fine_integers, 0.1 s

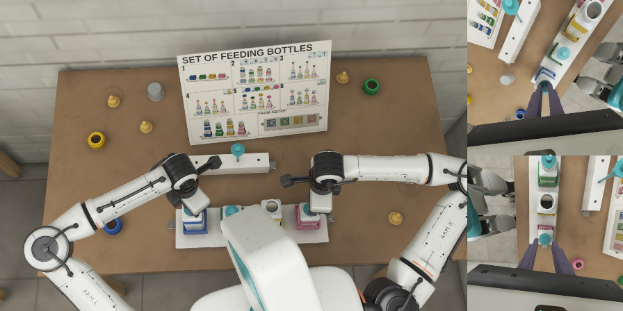R 340 -186 159, 0 0 -100, 96 -29 0, 36. L 401 122 169, 0 1 -100, -88 -47 0, 15. Base. Camera 0 84 1446, 37 -7 -93, -23 -97 -1
33955,-18633,15941,-25241,-18663,-18,3556,40085,12169,16851,-26933,16130,102,1529,0,0,0

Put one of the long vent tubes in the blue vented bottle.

33958,-18634,15954,-25241,-18663,-13,3556,40063,12165,16434,-26934,16129,60,838,-12,-1,-2
